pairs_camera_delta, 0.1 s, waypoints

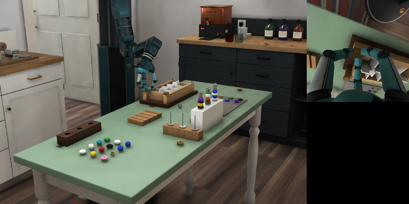R -38 -73 2099, 3 95 30, 70 -23 67, 19, tips 0 -21 151, 15 9 150, -14 8 150. Base. Camera 644, -2 -95 -30

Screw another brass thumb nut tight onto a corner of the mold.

position x=-2 y=+0 z=-2 rotation rx=+0.3 ry=+9.5 rz=+3.7 grip=-1 thumb thumb_x=+0 thumb_y=-1 thumb_z=+0 index index_x=+2 index_y=+1 index_z=+0 middle middle_x=-1 middle_y=+0 middle_z=+0 | base forward=+0 left=+0 turn_left=+0.0
